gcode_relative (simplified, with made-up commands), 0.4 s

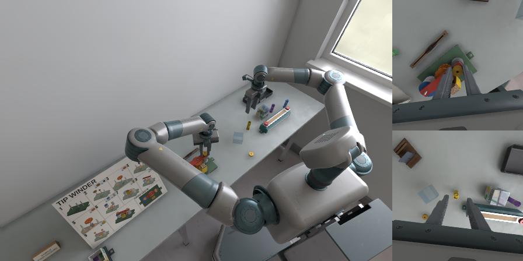R 641 -198 173, 0 0 -100, 27 -96 0, 48. L 501 178 104, -1 0 -100, -25 -97 0, 27. Base. Camera -64 467 1077, 58 -25 -77, -40 -92 -1

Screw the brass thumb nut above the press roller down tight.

T1 G91 G1 X-0.1 Y0.4 Z0.1
T2 G91 G1 X-0.8 Y0.6 Z-0.2 A-0.4 B-0.2 C-45.2 S17.0
